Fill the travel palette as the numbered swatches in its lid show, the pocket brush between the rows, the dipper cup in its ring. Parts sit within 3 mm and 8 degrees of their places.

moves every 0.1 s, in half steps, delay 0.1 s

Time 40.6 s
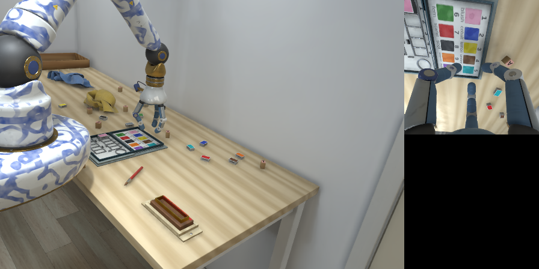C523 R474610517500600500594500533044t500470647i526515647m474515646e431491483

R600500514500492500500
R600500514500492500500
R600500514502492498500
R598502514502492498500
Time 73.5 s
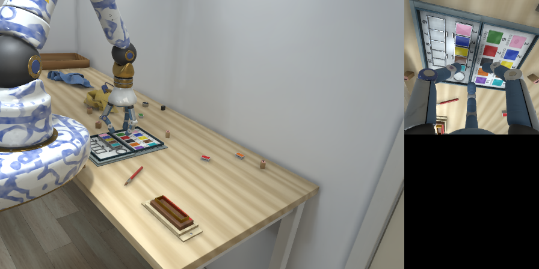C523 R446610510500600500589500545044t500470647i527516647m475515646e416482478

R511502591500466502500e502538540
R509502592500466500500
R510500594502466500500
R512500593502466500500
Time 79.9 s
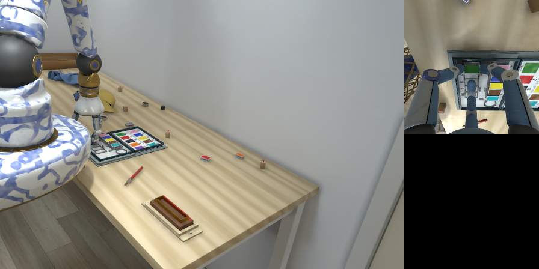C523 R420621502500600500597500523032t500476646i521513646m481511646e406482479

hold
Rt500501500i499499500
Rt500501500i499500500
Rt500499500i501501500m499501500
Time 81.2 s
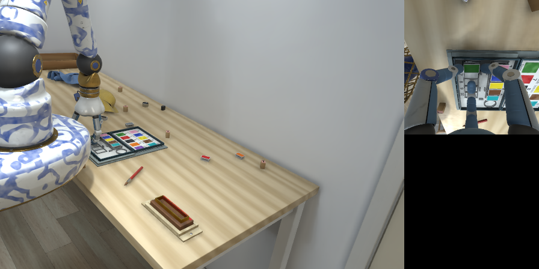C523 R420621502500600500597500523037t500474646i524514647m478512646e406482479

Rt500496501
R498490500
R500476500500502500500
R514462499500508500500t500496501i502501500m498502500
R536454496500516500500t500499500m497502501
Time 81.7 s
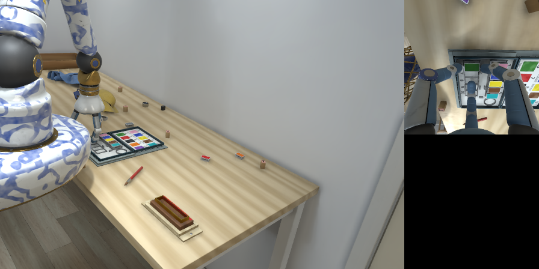C523 R420618502500600500598500522039t500470647i524514647m478512646e404479476

R560462496500524500500i502501500m496502501
R584476493500530500500e521496494
R600486492500532498500i501500500e533506507
R606494491498532498500m499501500
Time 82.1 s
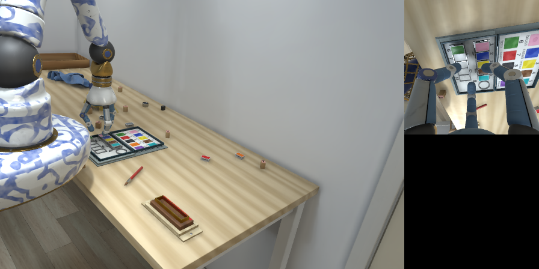C523 R435610501500600501600500503044t500469647i526515647m475514646e409477473

R608500491498532500500
R607502489500534500500
R607500489500534498500
R607500489500532498500
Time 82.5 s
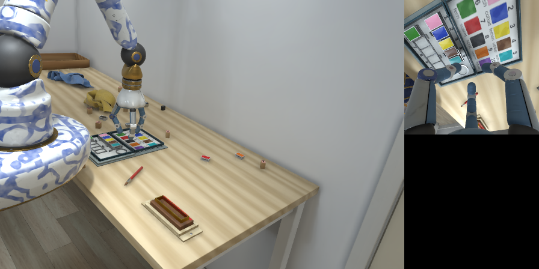C523 R459610499499600500597501478045t500469647i526515647m474515646e421481477

R606500491500532498500
R606500491500534498500
R606500491502534500500
R607502489502532500500
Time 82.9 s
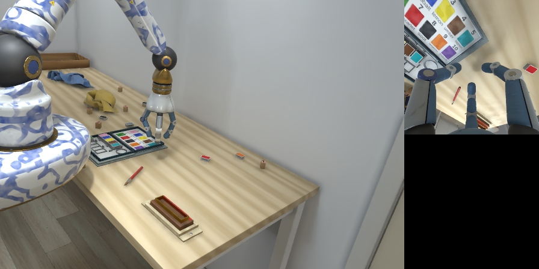C523 R483610497500600500589500454045t500469647i526515647m474515646e433489480

R605502489500532498500
R604500491500532498500
R594506492500530498500
R580514492500526498500
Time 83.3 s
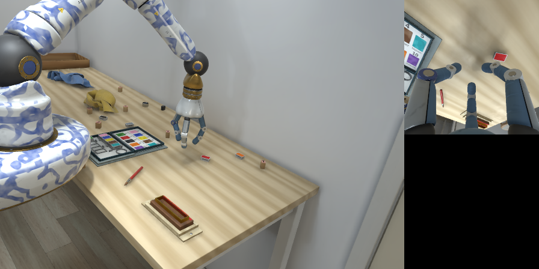C523 R506610495499600500575500434045t500469647i526515647m474515646e446499482

R558522494502520498500
R532528497502514498500
R514522499
R504510502
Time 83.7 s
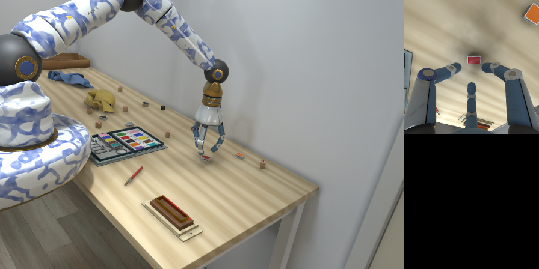C523 R517615494500600500565500424045t500469647i526515647m474515646e452507482

hold
hold
hold
R500510498500502500500
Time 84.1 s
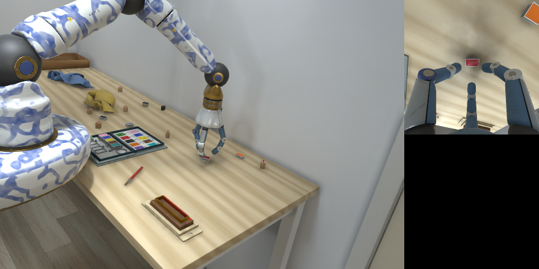C523 R517616494500600500565500424045t500469647i526515647m474515646e452507482

R502520498
R502526500
R500524500t500503500i498498500m502499500e505520508
R500518500t500505500i496497500m504498500
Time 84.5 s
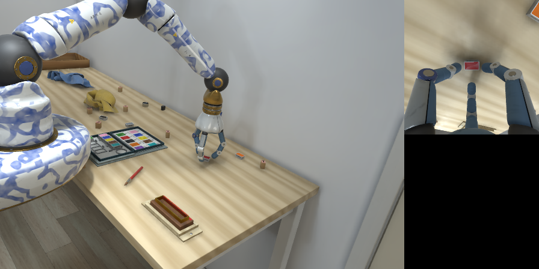C523 R517621494500600500564500424044t500470647i526515647m474515646e453510483

R500510500t500505500
Rt500505500i496498500m504498500
Rt500502499i497498499m503498499
R500500500t500502499
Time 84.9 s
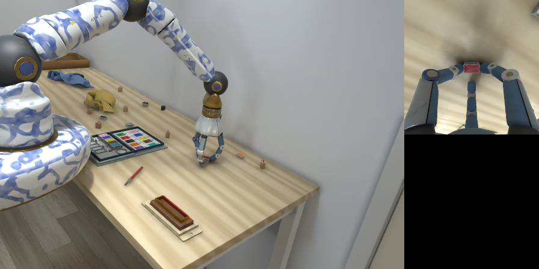C523 R517622494500600500564500424034t500475647i522513647m478513646e454511483

Rt500502499i496497498m502498499
R500498500i497498499
R500484500500498500500
R496468500500496500500m501500500
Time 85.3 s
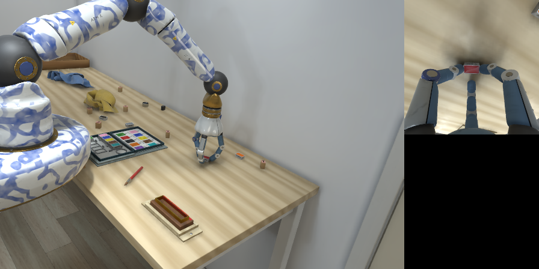C523 R517621494500600500565500424032t500475646i521513646m480511645e453510483

R478456500500488500500
R458452502500480500500
R432458503500474500500
R410470505500470502500
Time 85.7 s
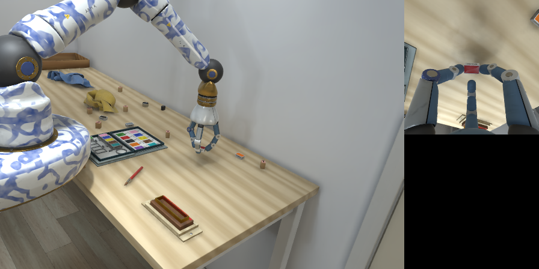C523 R508612494501600501575500433032t500475646i521513646m481511645e446499482

R400484506498468502500i499497499
R396496507498466502500
R394500505500466502500
R394498505500468500500
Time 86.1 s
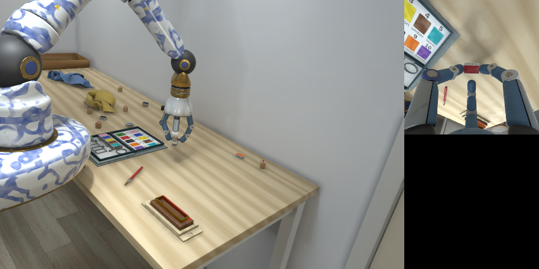C523 R486610495500600501589500454032t500475646i521513646m481511645e433488479

R394498507498468500500
R396500507498468502500
R396500505500466502500
R396500505500466502500
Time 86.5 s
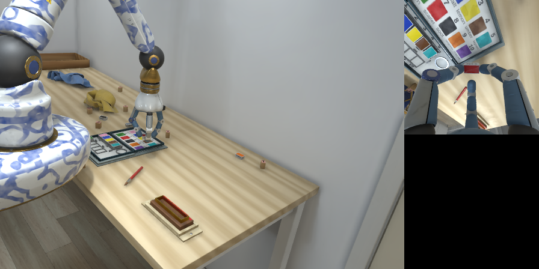C523 R462610496501600500598500478032t500475646i521512646m481511645e422480475

R396498505498468502500
R396498507498468502500
R398500507500468500500
R402504504500470500500
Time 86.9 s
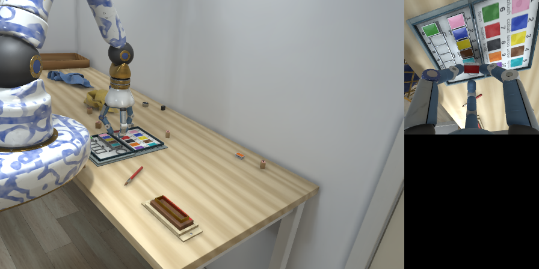C523 R439610498501600500600499503032t500475646i521512646m481511645e411476472

R416510505500474502500
R432518503500476502500
R458526502500484502500
R480526502500490502500
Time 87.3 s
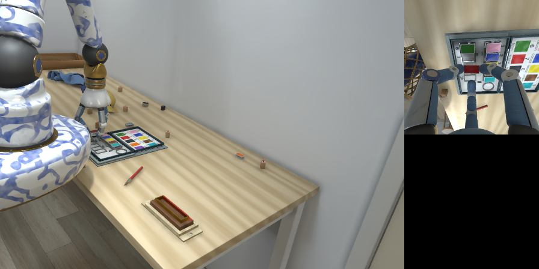C523 R424614498501600500598499520032t500475646i521512646m481511645e405477473

R492516501
hold
hold
hold
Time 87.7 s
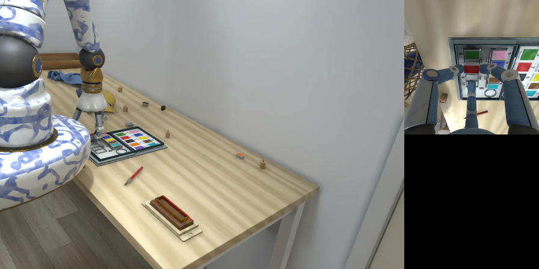C523 R423616498500600500598500522032t500475646i521512646m481511645e406478474

R502508500500498500500
R504516498500496500500
R504518500
R500516500
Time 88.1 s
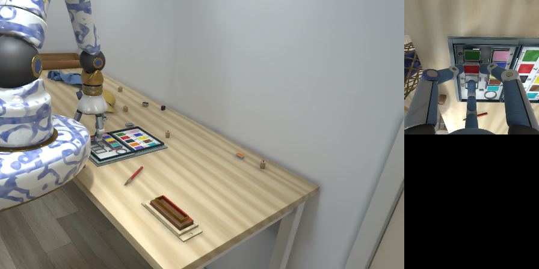C523 R424619498500600500597500524032t500475646i521512646m481511645e409480477

R500512500
R500508500
hold
hold
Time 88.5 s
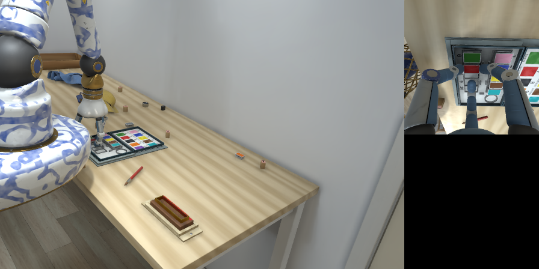C523 R424621498500600500597500524032t500475646i521512646m481511645e410481478

R500500500
hold
Ri499498500
Rt500501500i500499500
R502500500t500499500i501500500
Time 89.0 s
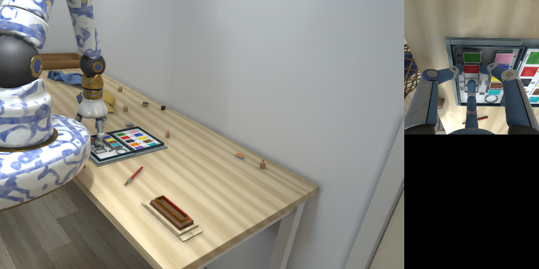C523 R424621498500600500597500524032t500475646i521512646m481511645e410481478

Rt500498500i501501500m499501500
Ri502501500m498501500
hold
Rt500499500
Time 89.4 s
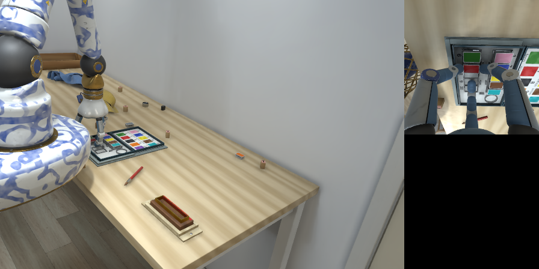C523 R424621498500600500597500524034t500474646i522513646m480512645e410481478

Ri502501500
Rt500498500
Ri502502501
Ri502502501
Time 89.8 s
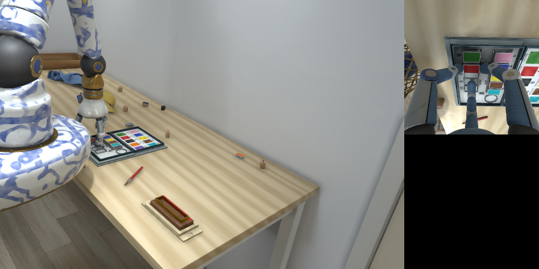C523 R424621498500600500597500524035t500473646i522513645m479512646e410481478

R500498500
R500484500500502500500i503502501
R498470504500506500500t500496501i505503501m498501500
R498460522500518500500t500497500i502501500m496502500e454484483
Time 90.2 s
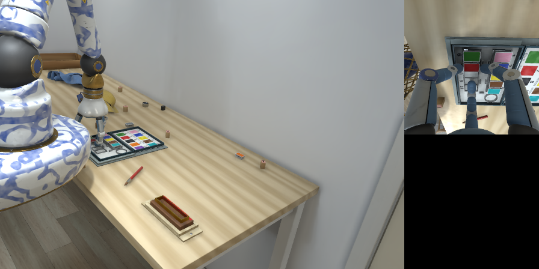C523 R424619498500600500597500522038t500472646i524514646m479512646e408479476

R495458545500532500500t500498500m496502501e441492490
R489468569500542498500m497502501e442508506
R487482588498550498500m498501501
R486492600500554500500
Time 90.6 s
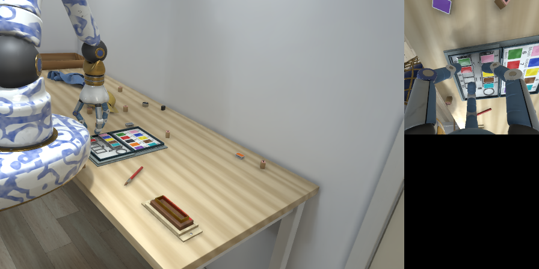C523 R422611510500600500600500497044t500469646i526515646m475514646e395480477

R484498602500554500500
R484502602500554498500
R485502604502556498500
R484502600502554500500
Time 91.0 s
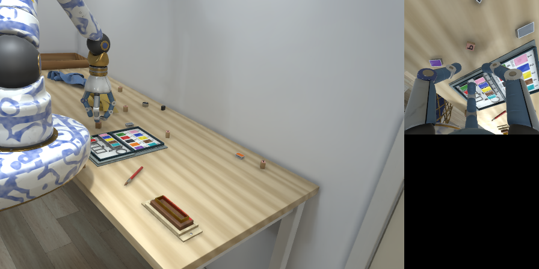C523 R418610532500600499590499457044t500469646i526515646m474515647e386492486

R486504596502552500500
R489512584502546500500
R491520567502538500500
R496526541502526500500
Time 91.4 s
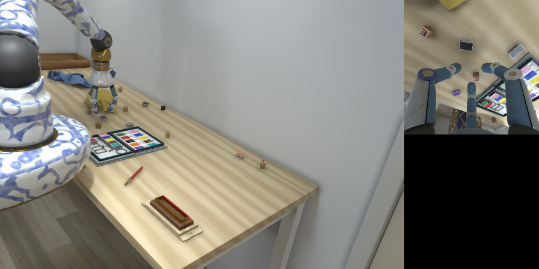C523 R415612552500600499568499427044t500469646i526515646m474515647e383505494

R498526520502516500500
R501516508502508500500
hold
hold
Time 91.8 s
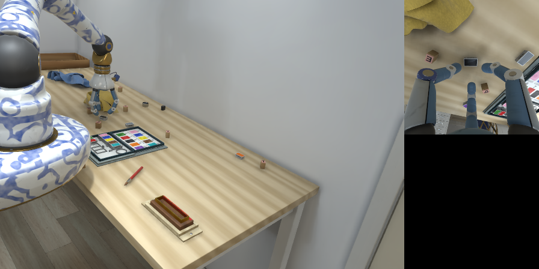C523 R414616556500600499560499420044t500469646i526515646m474515647e384509497

hold
R498510498502500500500
R496520498
R496526500
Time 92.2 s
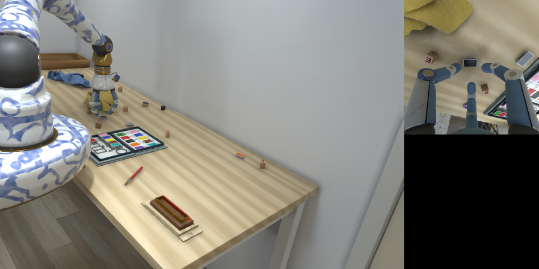C523 R414618556500600500560500420044t500469646i526515646m474515647e383510497

R498526500t500502500i498499500m502499500
R500518500t500504500i497498500m504498500
R500510500i497498500
R500504500t500504500i497498500m504498500
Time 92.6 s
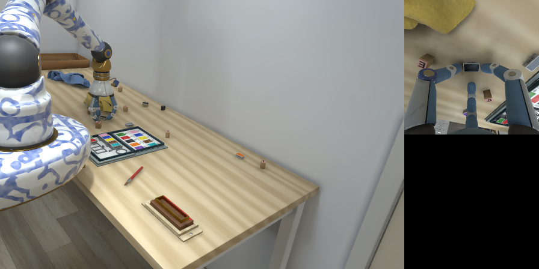C523 R414622556500600500560500420039t500472646i524514646m476514647e384513498

Rt500501500i499499500m501499500
Rt500501500i498498500m503498499
Rt500502500i497498499
hold
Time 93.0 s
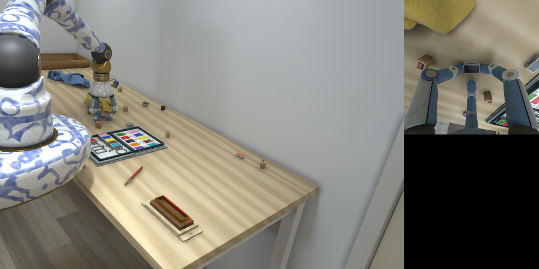C523 R414623556500600500560500420034t500474646i522513646m479512646e384513498

Rm502499499
hold
Rt500502499
hold
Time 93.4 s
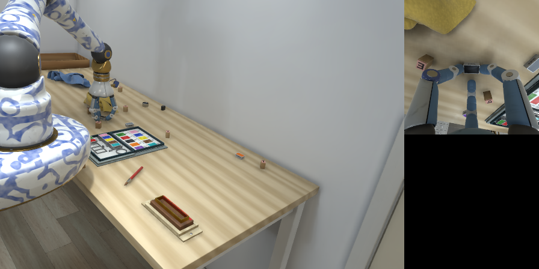C523 R414623556500600500560500420032t500475647i521513646m481511645e384513498

hold
R500482498500496500500
R501464494500492500500
R505454475500480500500
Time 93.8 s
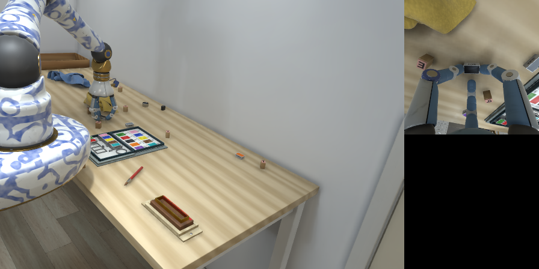C523 R414620556500600500562500421031t500475646i521513646m482511645e384510497

R509452453500468500500e499442468
R516460426500458500500e506430459
R520474405500452502500e518428456
R521486395498448502500e526432455
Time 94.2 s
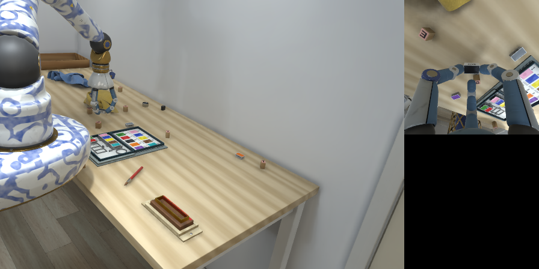C523 R417611544500600502580501440031t500475646i521513646m482511645e386495488

R523496391498446500500
R523498389498446500500i499497500
R523498389498448500500
R523500391498448500500
